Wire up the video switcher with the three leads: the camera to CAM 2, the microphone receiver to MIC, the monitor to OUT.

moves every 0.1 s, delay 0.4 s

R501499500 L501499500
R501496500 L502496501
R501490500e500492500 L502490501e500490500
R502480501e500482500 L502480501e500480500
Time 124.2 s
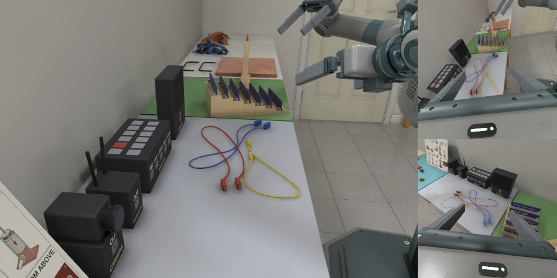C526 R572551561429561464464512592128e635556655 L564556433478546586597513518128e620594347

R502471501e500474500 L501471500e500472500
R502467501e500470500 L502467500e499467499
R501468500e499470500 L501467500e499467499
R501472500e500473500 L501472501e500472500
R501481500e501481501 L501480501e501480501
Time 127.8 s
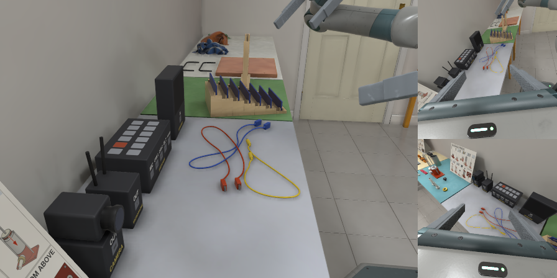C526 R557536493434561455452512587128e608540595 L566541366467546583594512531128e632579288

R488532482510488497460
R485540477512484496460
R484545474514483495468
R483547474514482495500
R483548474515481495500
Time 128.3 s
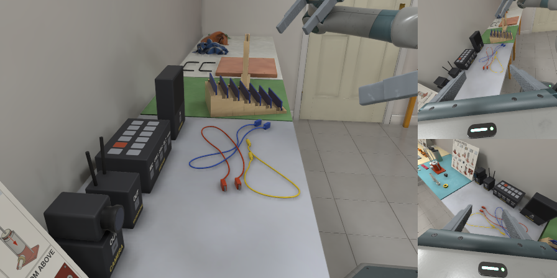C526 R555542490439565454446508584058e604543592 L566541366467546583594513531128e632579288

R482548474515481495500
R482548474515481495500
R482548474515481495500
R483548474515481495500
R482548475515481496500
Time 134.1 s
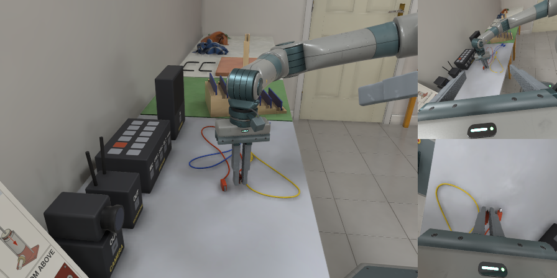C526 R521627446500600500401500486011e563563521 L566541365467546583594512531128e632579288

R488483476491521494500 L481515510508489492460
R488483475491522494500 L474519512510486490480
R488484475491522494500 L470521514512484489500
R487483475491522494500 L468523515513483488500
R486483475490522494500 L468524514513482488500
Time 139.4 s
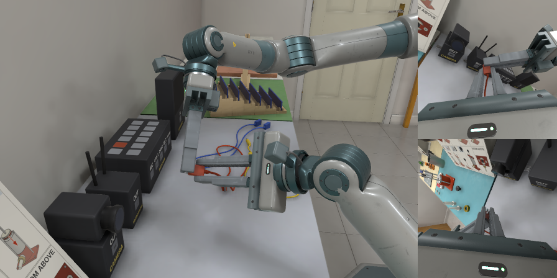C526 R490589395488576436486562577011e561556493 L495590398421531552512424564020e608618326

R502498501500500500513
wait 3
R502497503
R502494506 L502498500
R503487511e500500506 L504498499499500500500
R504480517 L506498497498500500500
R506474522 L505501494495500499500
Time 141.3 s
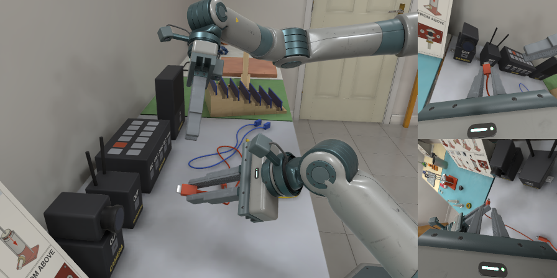C526 R492576406488576436486562577024e560552504 L490601390424550541511448585020e602609320

L481525484475502497500
L481525486477501497500
L479525488479501497500
L476525491484501498500
L473525496489501499500
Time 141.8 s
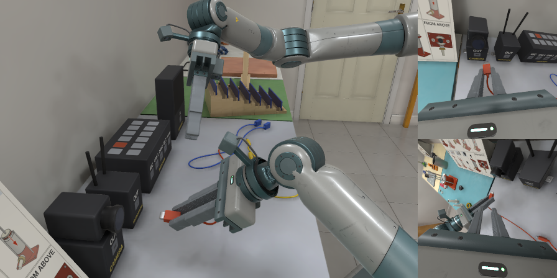C526 R492576406488576436486562577024e560552504 L482611384428565524512478597020e593603321

L471523499493500500500
L472518502
L477513503
L483507503
L490502502500500500500
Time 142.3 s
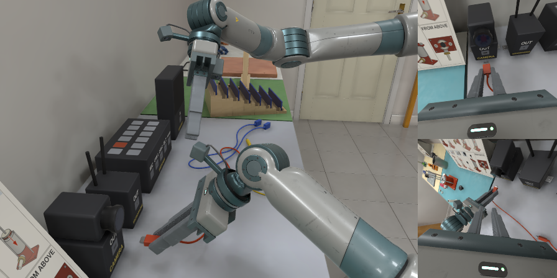C526 R492576406488576436486562577024e560552504 L472622380430571510513499599020e585602327

L495500501
hold
hold
hold
L499498501
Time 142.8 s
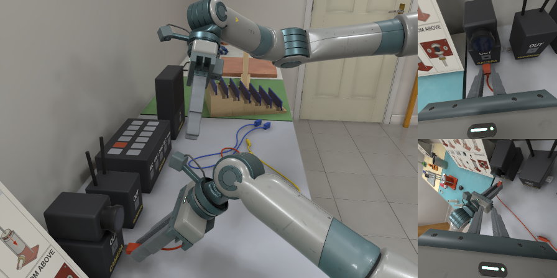C526 R492576406488576436486562577024e560552504 L465626381430571509513500599020e582602332

L497498502
L494498502
L492498503
L492498503
L492498502
L494498502
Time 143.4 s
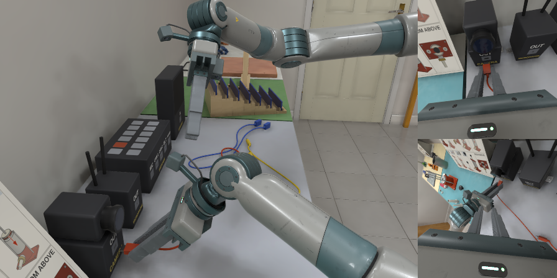C526 R492576406488576436486562577024e560552504 L464626381430571509513500599020e581602333

L496498501
hold
hold
L498498500500500501500
hold
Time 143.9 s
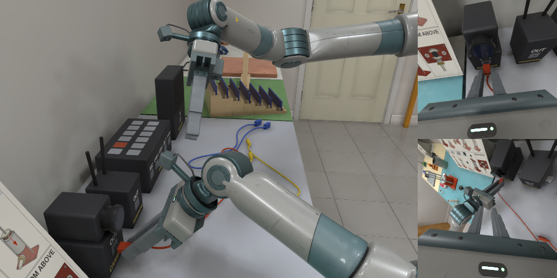C526 R493576406488576436486562577024e560552504 L461626382430571509513500599020e579601335

hold
L496499501
L494499501
L490500502
L486501502
L484501502
L483502502
hold
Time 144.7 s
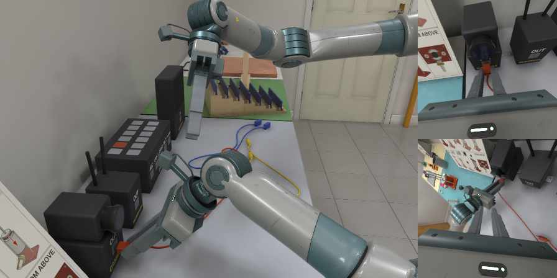C526 R493576406488576436486562577024e560552504 L461626382430571509513500599020e578601335

hold
hold
hold
hold
hold
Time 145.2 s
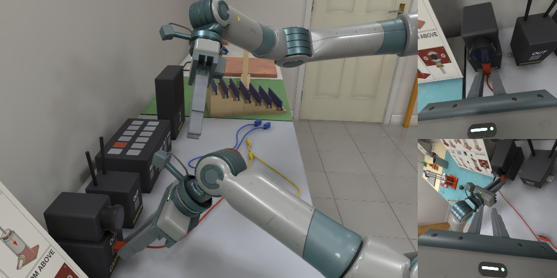C526 R493575406488576436486562577024e560552503 L459626382431572509513500599020e577600337

L488502501
L491501501
L495500501
L499500501
L501499501
L503499501
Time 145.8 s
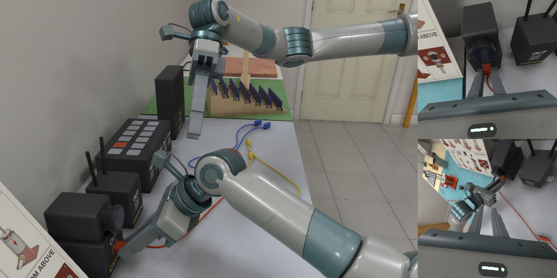C526 R493576406488576436486562577024e560552503 L459626382431572509513500599020e576600337

L503498501
hold
hold
hold
R505499506499498500512 L502498501
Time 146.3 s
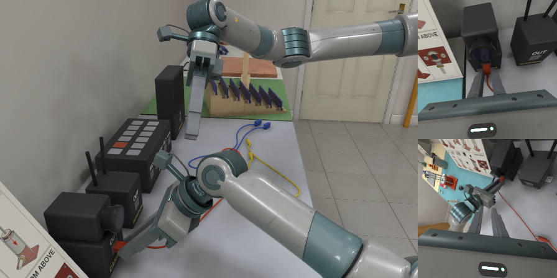C526 R492576406488576436487562577024e560552504 L459626382430571509513500599020e578601335

R508499513497496499500 L501498501
R513500525495491498500 L500498501
R518502535493487497500 L500498501500500500511
R522503545491483496500
R526502550490481495500 L501497501
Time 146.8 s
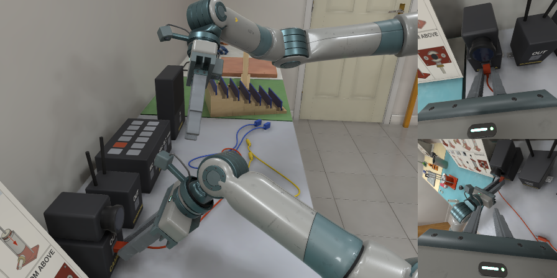C526 R493576407490576435485563576036e560553506 L459626382430570509513500599020e578601335

R527503553489480495500 L506494500
R528502555489479495500 L512488499
R528502556489479495500 L520481499
R529502556489479495500 L526474500500502500495
R527502553490480495500 L529472506500506500500
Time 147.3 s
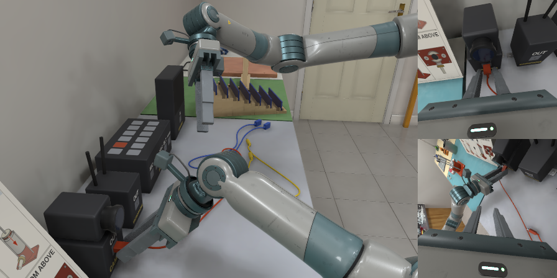C526 R501577424508568427474572564036e562560519 L459625382430570509513500599031e578601335

R525501550490481495500 L530472514499511499500
R520501540492485496500 L529476524498517499500
R515500530494489497500 L528478533498521498500
R510500518497493498500 L527480538498524498500
L526481540499525498500
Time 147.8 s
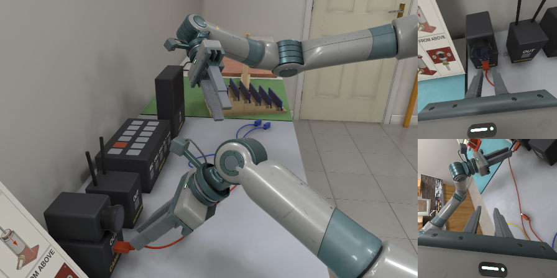C526 R511579445533555423464582544036e565566528 L468617383430570513518500598026e581599329

L527485541498526498500
L528489541498526498500
L529494542498527498500
L530498543498527498500
L531501544499526498500
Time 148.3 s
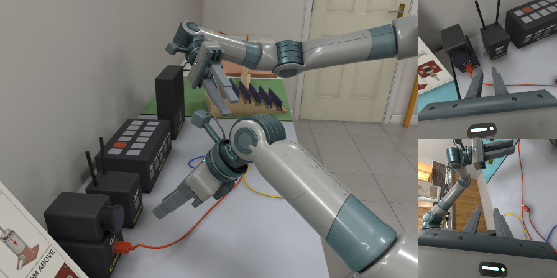C526 R515579453542550424462586536036e565566530 L479609397439573531547502588026e580594326

L531503544499526498500
L532504544499526498500
L532505544498526498500
L532504543498526498500
L531504542498526498500
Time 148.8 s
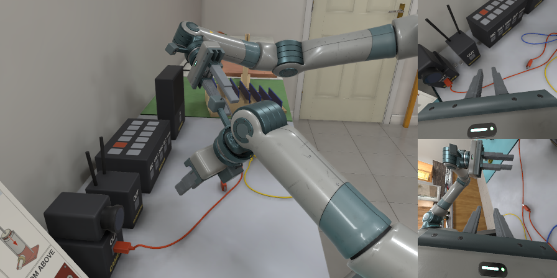C526 R515579453542550425462585536036e565566530 L490609414455575549575503566026e577592328

L531508541498525498500
L530513539498523498500
L528520536499520498500
L524525531499516499500
L519525525499512499500
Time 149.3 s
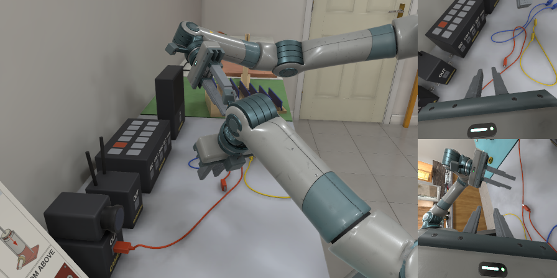C526 R515579453542550425462585536036e565566530 L502611431477578559594502535026e572592335

L514519518500508500500
L509512511
L505505505500502500500
hold
hold
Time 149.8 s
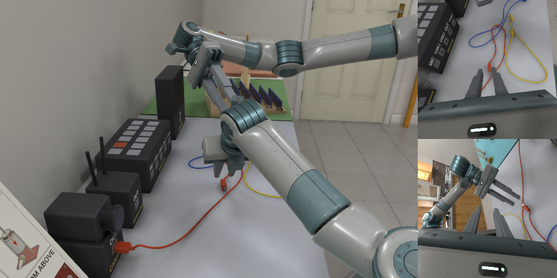C526 R515579453542550425462585536036e565566530 L511620443491579561599500514026e570595342

hold
L500503501
L499508502
L499516504500499500500
L499522506
L499524506
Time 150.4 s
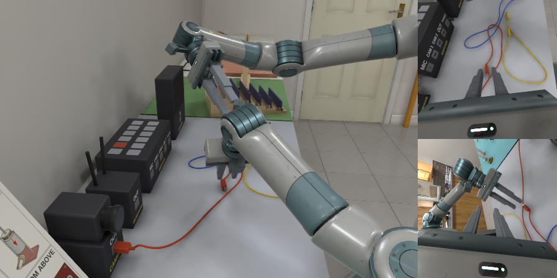C526 R515579453542550425462585536036e565566530 L512622444493579561599500512026e570596342

L499522504499499500500
L499516502
L501510501
L501505501
L501502500
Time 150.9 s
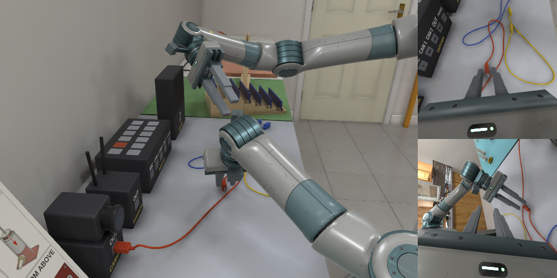C526 R515579453542550425462585536036e565566530 L511630446492579561599500513026e572600344

hold
L501500500500500500474
hold
hold
hold
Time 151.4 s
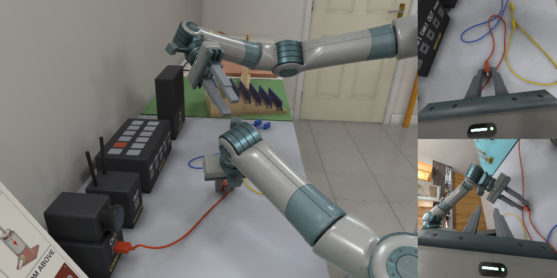C526 R515579453542550425462585536036e565566530 L511633446492579561599500513026e572601344

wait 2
L500496500
L500491500
L501480500
L503470499501501501500
R504500498 L506463494502503503500
R506503494 L510461487504505506500
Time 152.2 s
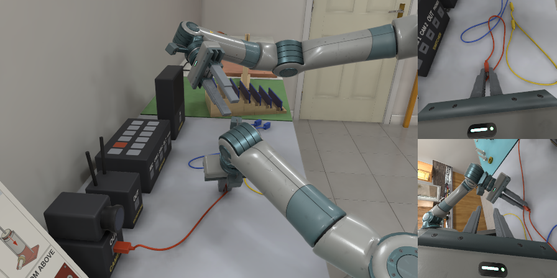C526 R515579453542550425462585536036e565566530 L511633446492579561599500513011e572600344

R510509486 L516464478507508510500
R514514479 L521468471509510514500
R518518471 L524471466511512516500e535503455
R520521468e506526488 L526472464512513517500
R521522466 L527473463512514517500
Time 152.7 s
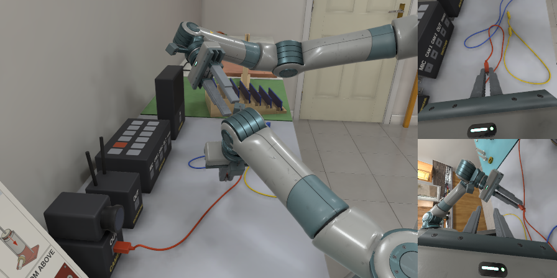C526 R515580452542550425462585536036e565567530 L512621443491577563599504510011e572596339

R521523466 L527473463512514517500
R520522467 L526474465511513517500
R519520470 L524476468510512516500
R516516475 L520480474508510513500
R512511482 L515485481506507509500
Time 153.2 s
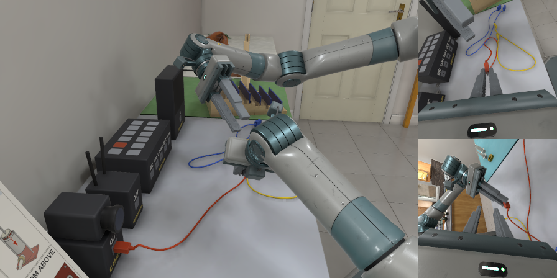C526 R522588440542550425462585536036e568577526 L522610430486564575597525496011e588596320

R508506490 L509491489504504506500
L505495496502502503500
hold
hold
hold
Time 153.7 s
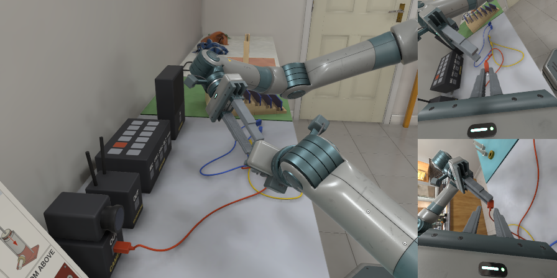C526 R528595429542550425462585536036e570583523 L530602418487552584589544487011e600594309

R503501498
R505503495
R508507489
R511510485
R511511484499499501500
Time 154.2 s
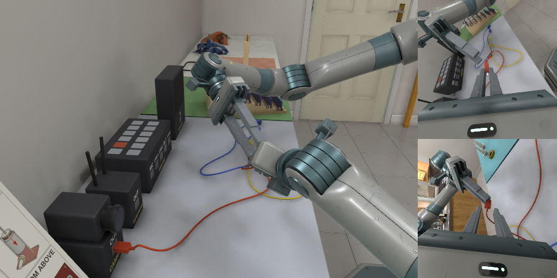C526 R529595428542550425462585536036e570584523 L530601417487551585588546487011e601594308

R511510485
R508507489
R507504492
R504501496500500500500
hold
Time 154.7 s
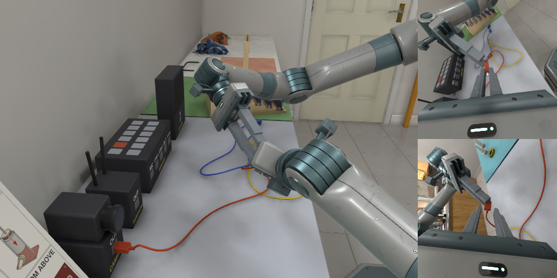C526 R532599423542550425462585535036e571587521 L530601417487551585588546487011e601594308

hold
R501499501500500500464
hold
hold
hold
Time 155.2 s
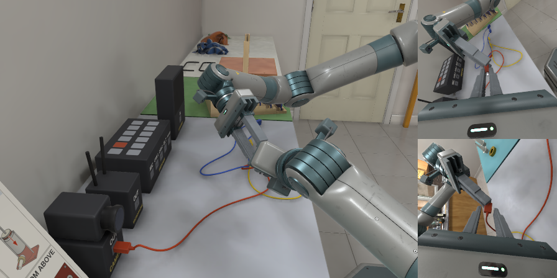C526 R533601421543550425461585535036e572588520 L530601417487551585588546487011e601594308

hold
hold
L501499500500500500513
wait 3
L502498499
R501499502 L503495495
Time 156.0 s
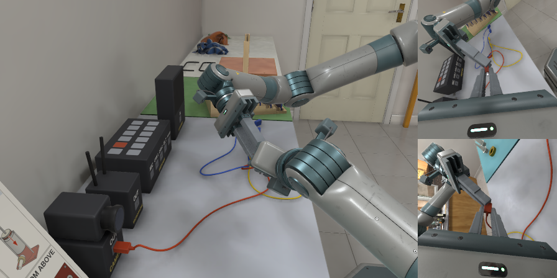C526 R533601421543550425461585535020e572588520 L530601417487551585588545487024e601594308

R499498504 L504491488
R496496508501501501500 L505486479
R492496512503504503500 L505483473
R487498517505507506500 L506480469
R483502520508511508500 L506481472
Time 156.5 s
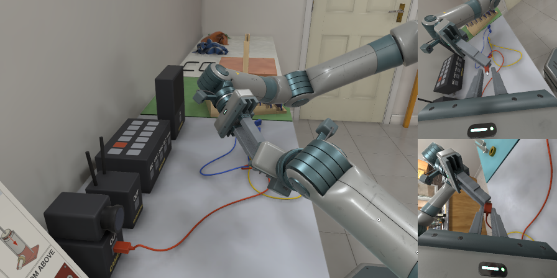C526 R533601421543550425462585535020e572588520 L531600416487551585588545487024e602593307

R479506523510514510500 L505484477
R477508524511516512500 L503489485
R476510525512517513500
R476510525512517513500
R476509525512517513500
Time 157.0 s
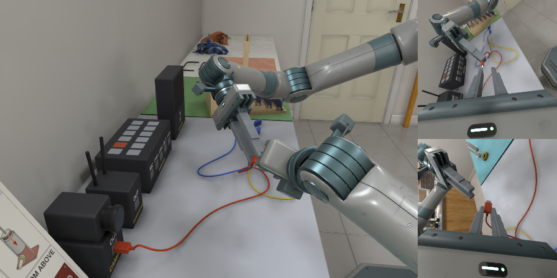C526 R528601427531559425459579545020e572586527 L532593404487551585588545487024e607587300

R476508525512517513500 L502499501
R476508525513517513500
R476508525513517513500
R476508526513517513500
R476507527512518514500
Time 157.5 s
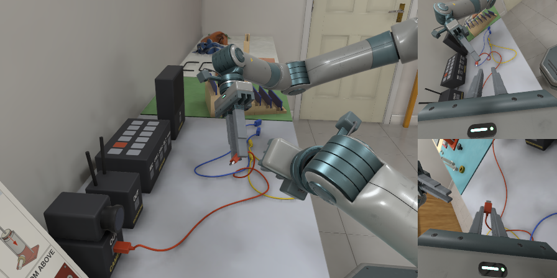C526 R517605437502574433460563567020e574583538 L532592402487551585588545487024e607585299

R477507528512518514500
R477507528512517513500
R477506527513517513500
R477506527513517513500
R477506528513517513500
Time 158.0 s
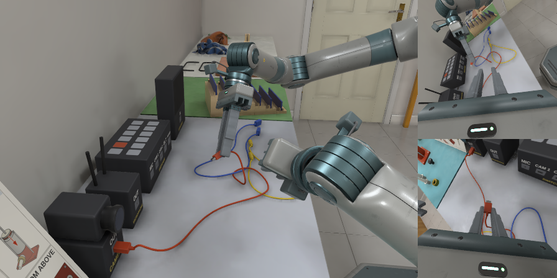C526 R507609447474582450469542585020e575580545 L533592402487551585588545487024e608585299

R478505528512517513500
R478504529512518513500
R478504528512518514500
R479504528513517514500
R479506527512516513500
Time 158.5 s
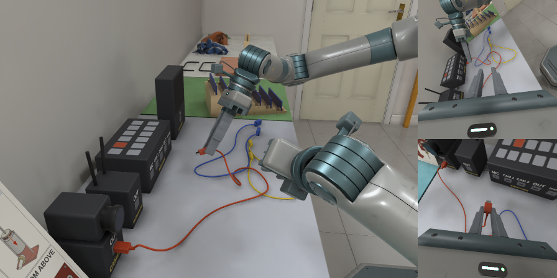C526 R498612457450582473485522596020e575579545 L533592402487551585588545487024e608585299

R479509525511515511500
R478515520508512509500
R477523515506508506500
R477526510
R478525507
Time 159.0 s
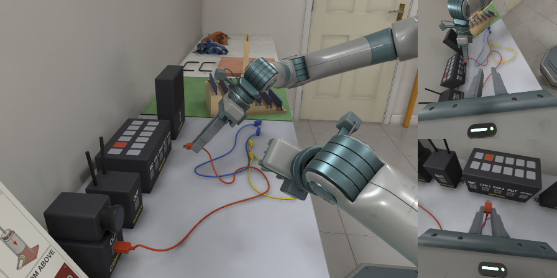C526 R489615468433574500505505600020e574581542 L533592402487551585588545487024e607585299

R481519505
R486511504500500501500
R491505502
hold
hold
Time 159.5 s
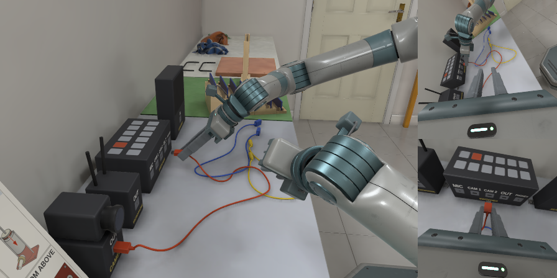C526 R479624472430571509512500599020e574584537 L533592402487551585588545487024e607585299

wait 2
R499499501
R497500502e496493499
R494500502e494489498
R492500503500501500500e493487497
R491499503e494490496
